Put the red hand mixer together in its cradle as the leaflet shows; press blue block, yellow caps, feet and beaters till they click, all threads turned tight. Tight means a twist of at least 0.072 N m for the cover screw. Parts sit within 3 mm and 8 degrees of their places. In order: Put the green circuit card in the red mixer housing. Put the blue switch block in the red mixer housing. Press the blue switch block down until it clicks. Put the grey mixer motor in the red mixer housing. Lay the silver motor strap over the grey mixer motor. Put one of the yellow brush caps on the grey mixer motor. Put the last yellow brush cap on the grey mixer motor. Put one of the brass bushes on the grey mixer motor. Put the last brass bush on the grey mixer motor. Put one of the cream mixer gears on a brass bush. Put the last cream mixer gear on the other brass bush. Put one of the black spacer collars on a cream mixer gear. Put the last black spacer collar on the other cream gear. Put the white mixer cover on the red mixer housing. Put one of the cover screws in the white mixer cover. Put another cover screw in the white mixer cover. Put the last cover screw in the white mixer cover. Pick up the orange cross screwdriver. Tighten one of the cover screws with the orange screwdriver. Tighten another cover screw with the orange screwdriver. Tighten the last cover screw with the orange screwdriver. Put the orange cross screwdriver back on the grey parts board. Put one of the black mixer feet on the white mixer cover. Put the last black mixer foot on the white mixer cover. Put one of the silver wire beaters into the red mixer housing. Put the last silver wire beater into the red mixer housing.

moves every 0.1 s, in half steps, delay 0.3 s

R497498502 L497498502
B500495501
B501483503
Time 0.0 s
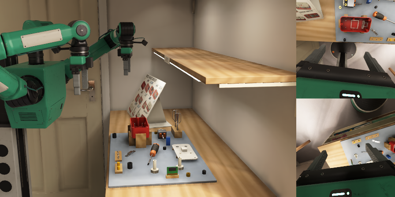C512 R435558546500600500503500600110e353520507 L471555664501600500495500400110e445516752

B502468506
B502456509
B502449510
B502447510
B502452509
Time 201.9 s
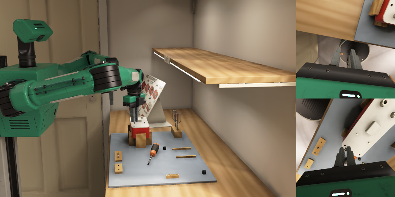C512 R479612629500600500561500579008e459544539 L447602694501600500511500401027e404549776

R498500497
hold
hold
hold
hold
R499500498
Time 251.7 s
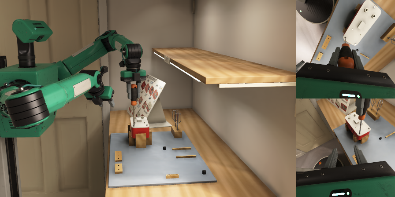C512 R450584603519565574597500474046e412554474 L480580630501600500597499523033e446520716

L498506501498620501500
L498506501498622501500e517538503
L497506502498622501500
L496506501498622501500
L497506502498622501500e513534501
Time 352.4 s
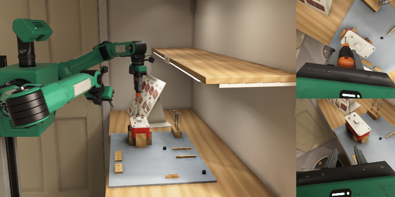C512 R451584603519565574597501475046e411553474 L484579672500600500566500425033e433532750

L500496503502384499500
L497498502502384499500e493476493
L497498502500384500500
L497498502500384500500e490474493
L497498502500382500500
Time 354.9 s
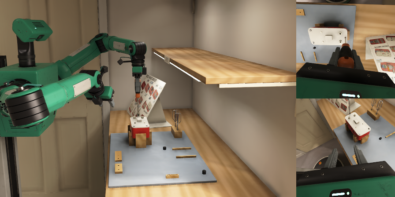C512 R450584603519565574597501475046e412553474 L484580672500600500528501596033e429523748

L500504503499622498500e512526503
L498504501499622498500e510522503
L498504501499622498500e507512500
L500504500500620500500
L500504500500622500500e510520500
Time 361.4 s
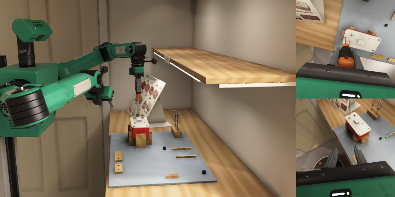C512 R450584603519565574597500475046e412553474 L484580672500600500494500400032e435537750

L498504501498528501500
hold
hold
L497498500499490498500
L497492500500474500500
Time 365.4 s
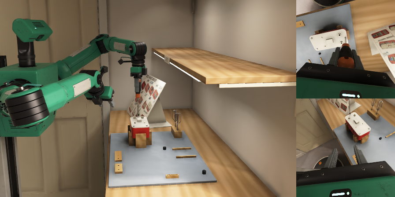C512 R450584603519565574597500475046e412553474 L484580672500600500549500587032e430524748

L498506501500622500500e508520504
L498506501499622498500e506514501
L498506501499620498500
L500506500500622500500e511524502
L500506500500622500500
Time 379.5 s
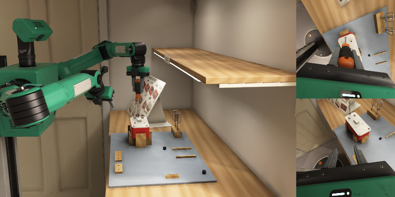C512 R451584603519565574597501475046e412553474 L484580672500600500590500456032e433533750

R532500556 L496474498498498501500
R547502580 L490478480487494507500
R552502590e593478576 L481490460474492511500
R553502592e588480582 L475500444463488514500
R551502589e579484584 L469506436457486516500
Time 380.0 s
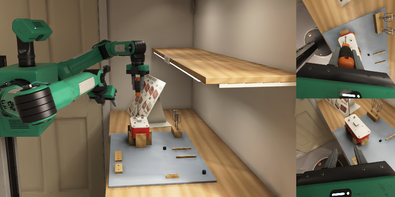C512 R455584611519565574597501475046e424551483 L483577671499600498590500457032e433532750

R542502573e560492567 L468512432456486517500
R531502554502500499500e543500553 L471516432454486515500
R515500528e523502528 L472518434458486513500
R503498508 L475524441462488512500
L482534461476492507500
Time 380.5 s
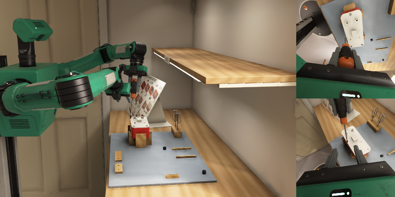C512 R469585633519565573597500475046e442547502 L477579655488592463595499468032e433542753

L491542484490496503500e500526507
L496530498
hold
hold
R497498500
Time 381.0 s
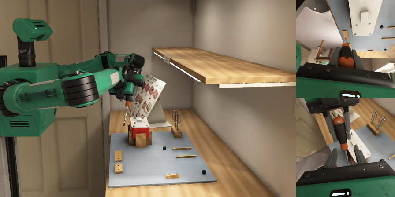C512 R471585635519565574597500475046e443547503 L473588645486580442597499475032e433550756

hold
hold
L498498497
R498498497 L499498496
hold
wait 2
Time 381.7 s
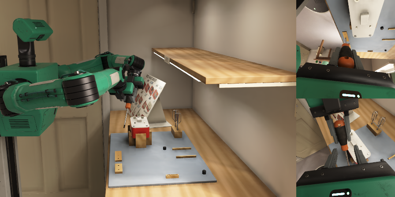C512 R471585635519565574597500475046e443547503 L474588645486580442597499475032e433550756

R496524515
R496546530500498500500
R501548539
R504536537
R502518523
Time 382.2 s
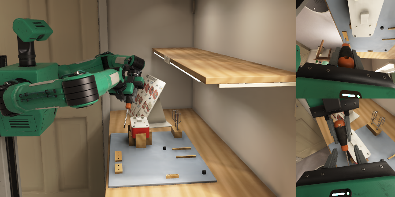C512 R470589637519565574597500475046e445549506 L474588645486580442597499475032e433550756

hold
R496498498
R496498498500500500460
R497500500500500500460
R498498501500500500460
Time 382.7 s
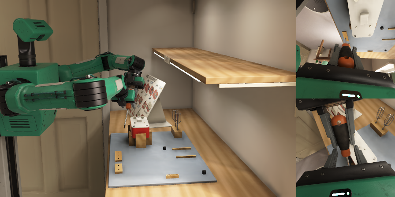C512 R471595643518565574597500476046e449551511 L474588645486580442597499475032e433550756

hold
R497498500
hold
hold
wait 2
L497498500499500498518
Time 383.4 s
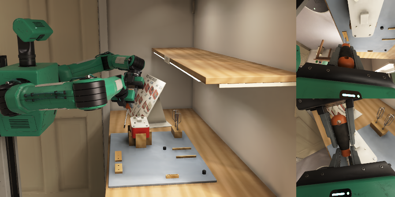C512 R471595643518565574597500476026e449551511 L474588645486580442597499475032e433550756

hold
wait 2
L501482512
L507450534
L512424551
L512418555
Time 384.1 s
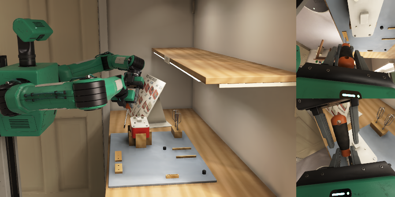C512 R471595643518565574597500476026e449551511 L474588645486580442597498475050e432550757

R508500484491500501500 L507438541e484482509
R527502456477498506500 L502470520e494490502
R541506434464498508500 Le502496496
R547514422458498510500
R550524418454496511500e501472512
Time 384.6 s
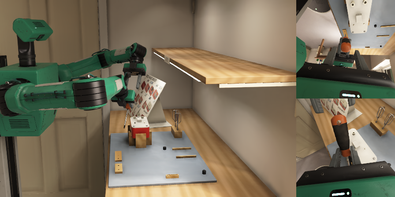C512 R473596641517569571597500476026e448549510 L476571657487580442597498475050e427546761

R552532414452496512500
R551542417451498510500
R552556414453498509500
R547568422455498510500
R543582430460498506500
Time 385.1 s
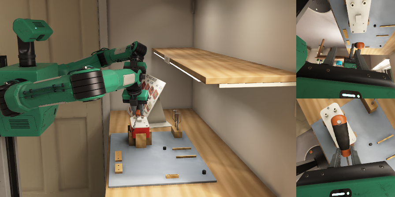C512 R487602619508592538598501478026e449543513 L477571657486580442597498475050e427545761

R534594444466498504500e524524537
R524602458475500503500e522534531
R513596474486500500500e519540523
R505582487493500500500e514540517
R500554493e510526515
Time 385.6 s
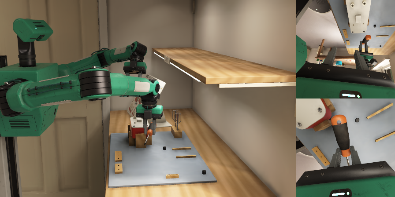C512 R499623601500600504598500480026e454547521 L477571657486580442597498475050e427545761

R499524496e505514507
hold
R497498500
hold
R497500500
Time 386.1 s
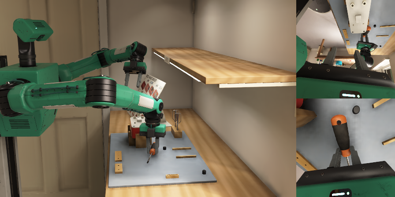C512 R501638598500600499598500480026e456553523 L477571658486580442597498475050e427545761

R497504500
R497506500
R499506498
R499506498
R497506500
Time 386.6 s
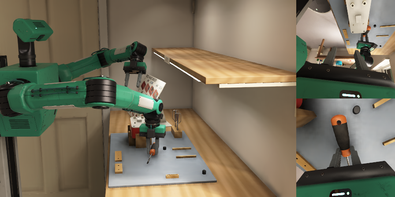C512 R501639598500600499598500480026e456553524 L477571657486580442597498475050e427545761

R497498500
hold
hold
hold
hold
hold
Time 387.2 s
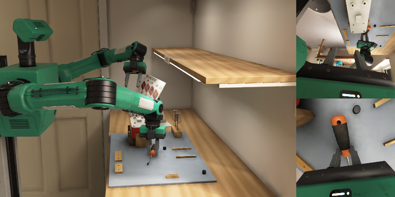C512 R501640598500600499598500480026e456554524 L477571657486580442597498475050e427545761

R497498500500498500518 L490504524509500499500
R497492500 L482512554519500496500
R497466500 L474516577527500493500
R499438498 L472518589530500491500
R507430490502498499500 L470520593533500491500e455492530
R521438478500494500500 L470522593534500493500e457492526
R540446457500488500500 L471522594534500493500
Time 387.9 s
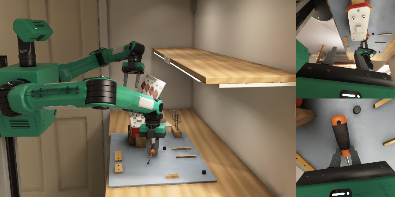C512 R501636599500600499598500481026e455551523 L473574670489588454597499475050e419545766

R558456444500480500487 L471524594534500493500
R567468432500476500500 L473526593534500493500
R571478427500476500500 L473526586531500492500
R576486424502476499500 L477524568525500494500
R576494424502476499500 L484522546518500497500e477504512
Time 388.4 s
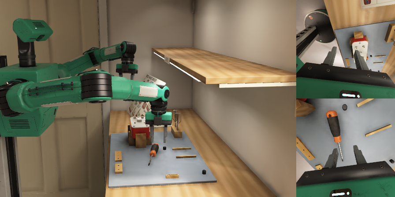C512 R511621589500600499600500492034e453548519 L466581696497598483597499475050e406546774

R576504424500476500500 L492514523e491500504
R576510424500474500500 L496504508504500499500
R573518426499474498500
R569528428500476497500
R561538437500480497500
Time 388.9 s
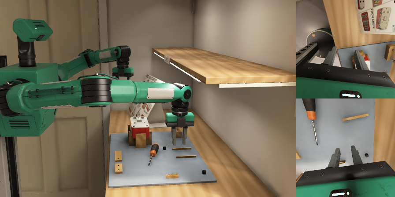C512 R532619569499600500599501515031e455553521 L462587710500600499597500475050e400548778

R550548450499484498500
R531552468499488498500
R514550485
R503530493
hold
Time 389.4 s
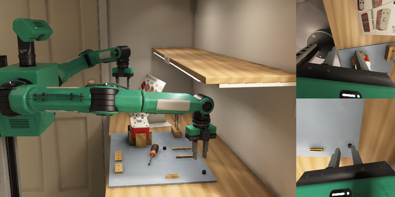C512 R550630552499600500594501535031e460564531 L462587710500600500597500475050e400548778

hold
hold
R501510502 L499498498
R502522503
R500528503
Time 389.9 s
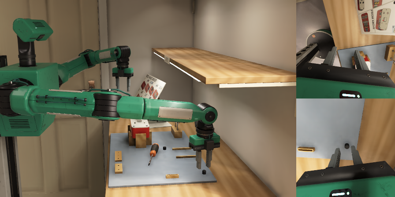C512 R551634552500600500594500535031e460566532 L462587710500600500597500475050e400548778

R499526498
R496514498
hold
hold
hold
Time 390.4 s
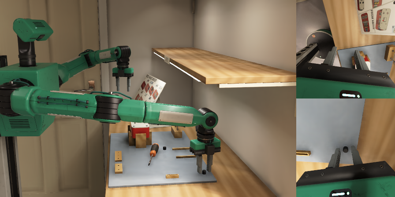C512 R552640552500600500594500535031e461570535 L462587710500600500597500475050e400548778

R497498500500500500469
hold
hold
hold
hold
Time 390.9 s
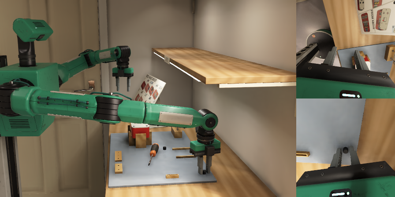C512 R552640552500600500594500535014e461570536 L462587710500600500597500475050e400548778

hold
hold
hold
R493498497
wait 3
R493468505
R488440511
R476424525
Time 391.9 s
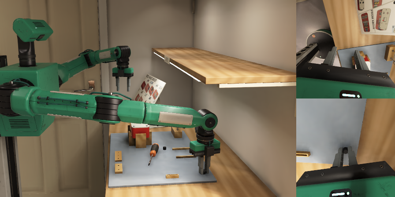C512 R551640552500600500594500535014e460570535 L462587710500600500597500475050e400548778

R461428545
R450436560e488448477
R441446572
R436454580
R435462581
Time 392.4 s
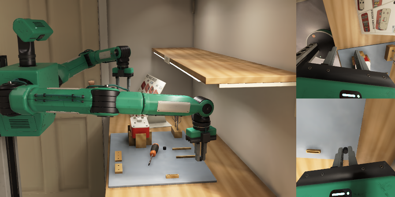C512 R545625560501600499594500535014e458558527 L462587710500600500597500475050e400548778

R433468582
R432472583
R432478583
R433482585
R431484586500498500500
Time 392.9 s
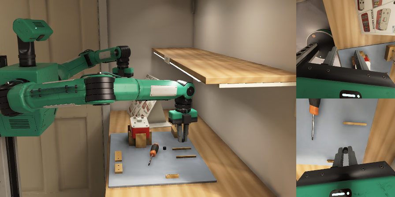C512 R528615581500600499594500535014e455548524 L462587710500600500597500475050e400548778

R430484584e506480530
R430486584e507476537
R430488584501500502500
R432490583
R432492583
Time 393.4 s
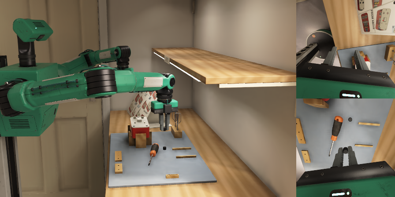C512 R508610606501600499594500535014e456542530 L462587710500600500597500475050e400548778

R432496583
R430496584
R434498579
R438500571
R454506553
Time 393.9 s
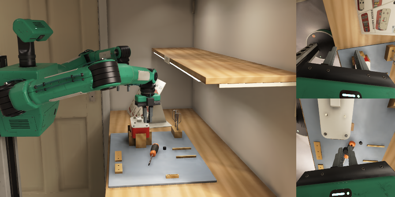C512 R492609627500600499594500535014e459539543 L462587710500600500597500475050e400548778

R470512534
R485510513
R494502502
hold
hold
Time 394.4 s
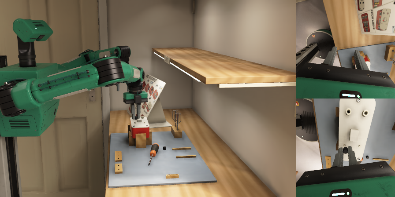C512 R480611642500600499594500535014e460539553 L462587710500600500597500475050e400548778

hold
hold
hold
R500500497
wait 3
R497506495
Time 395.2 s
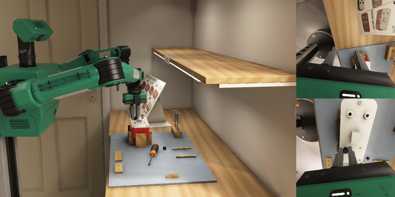C512 R480612642500600500594500535014e460539553 L462587710500600500597500475050e400548778

R495512493e501502502
R497512495
R499506498
hold
hold
hold
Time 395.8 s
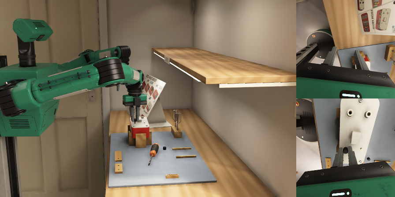C512 R480614642500600500594500535014e460540553 L462587710500600500597500475050e400548778

hold
R498500497
R498502497
R498506497
R496508498
R499498498
hold
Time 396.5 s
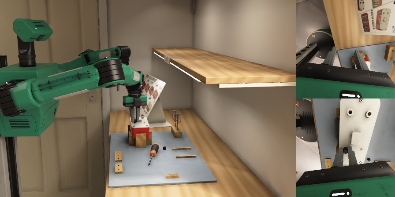C512 R480615641500600500594500535014e460540553 L462587710500600500597500475050e400548778

hold
hold
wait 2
R496496498
hold
R497496500
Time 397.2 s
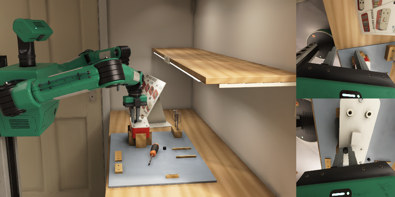C512 R480615642500600500594500535014e460540553 L462587710500600500597500475050e400548778

hold
hold
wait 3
R497502500
R497504500
R498506497
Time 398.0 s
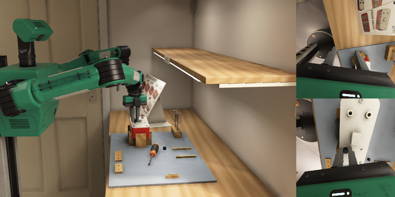C512 R480614642500600500594500535014e460540553 L462587710500600500597500475050e400548778

R498506497
R499506498
hold
hold
R497504500
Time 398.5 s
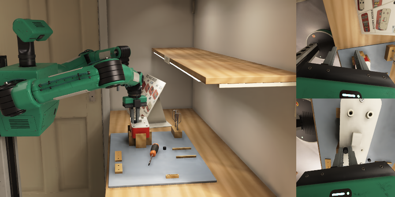C512 R480616642500600500594500535014e460541553 L462587710500600500597500475050e400548778

R497508500
R497512500
R499516498
hold
R497512500
R497506500
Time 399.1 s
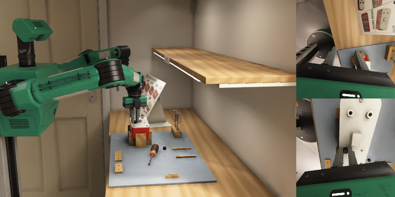C512 R480616642500600500594500535014e461541553 L461587710500600500597500475050e400548778

R497500500
hold
hold
R496498498
hold
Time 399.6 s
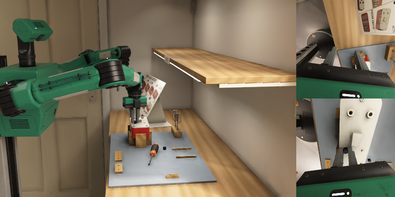C512 R480616642500600499594500535014e460541553 L462587710500600500597500475050e400548778

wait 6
R498498497500500500510
R498498497500500500507
hold
R499498498
R499498498500500500510
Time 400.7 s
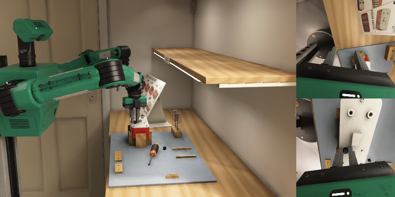C512 R480616642500600500594500535021e460541553 L462587710500600500597500475050e400548778

R499490498
R499476498
R507464493500494500500
R518460484500486500500
R540468469502472499500
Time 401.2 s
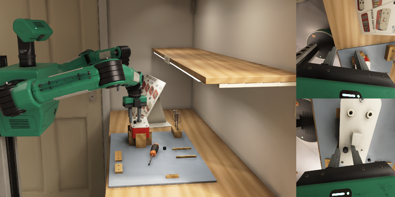C512 R480614642500600500594500535031e460540553 L462587710500600500597500475050e400548778

R564478452502458499500
R579494441500448500500
R586510438500444500500
R585530440500444500500
R578546444500448497500
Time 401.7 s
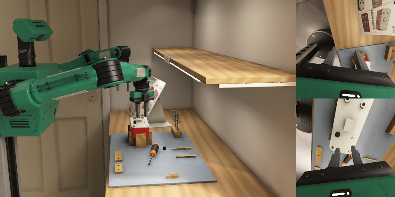C512 R493607633500600500579500562031e460541546 L462587710500600500597500475050e400548778

R564562455500456497500
R548574464500466497500e507546500
R530576476500478500500e506544505
R513568488499490498500e506540508
R502548496499496498500e503526508
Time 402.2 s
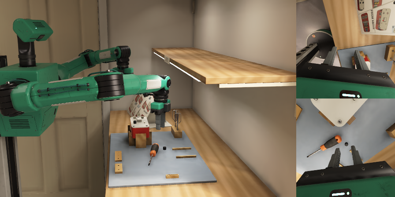C512 R513621620500600500545500590031e462553543 L462587710500600500597500475050e400548778

R499520498
hold
hold
R498500497
R500516497
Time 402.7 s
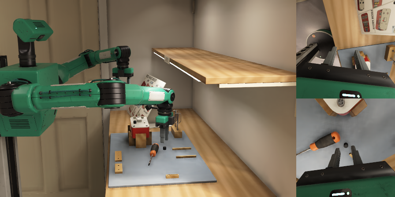C512 R515631619500600499540501592031e462558544 L462587710500600500597500475050e400548778

R500534497
R499540498
R497534500
R496520498
hold
R499498498
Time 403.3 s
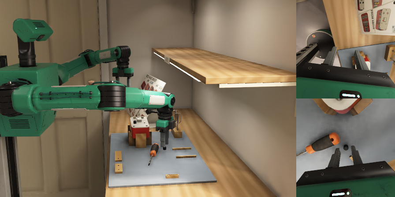C512 R515638618500600499540501592031e463563544 L462587710500600500597500475050e400548778

R499498498502500499469
hold
hold
hold
hold
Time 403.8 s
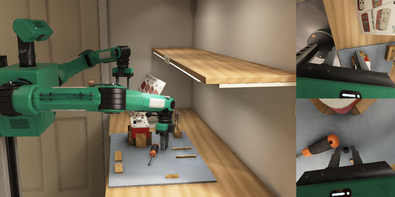C512 R515640618500600500540500592016e463563544 L462587710500600500597500475050e400548778

hold
R497468500
R494436502
R485414510
R475408520
R464412536
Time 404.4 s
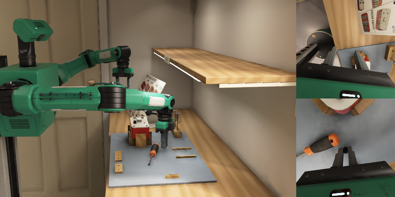C512 R515632619500600500540500592014e462560543 L462587710500600500597500475050e400548778

R453422548
R443440558
R436454562e500466542
R436472562
R443486558
